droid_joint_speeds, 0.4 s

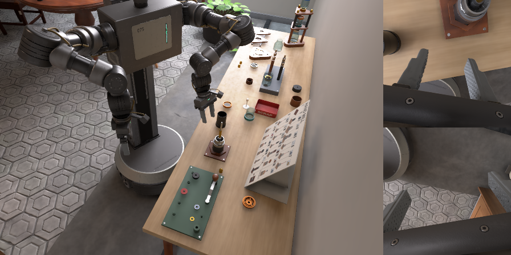R joints -52 136 39 119 -58 13 101, 458 -359 960, 0 0 -100, 83 -56 0, 110. L joints 99 4 -115 112 -70 -17 25, 485 64 868, 31 3 -95, 13 -99 1, 53. Torso joints 715. Base. Camera 1163 -644 1764, -53 47 -70, 64 77 3

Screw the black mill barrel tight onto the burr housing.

[-0.01, 0.00, 0.00, 0.00, 0.00, -0.01, 0.00, 0.00, -0.01, 0.39, -0.06, 0.20, 0.12, 0.35, 1.18, 0.42, 0.003, 0.000, 0.000, 0.000]
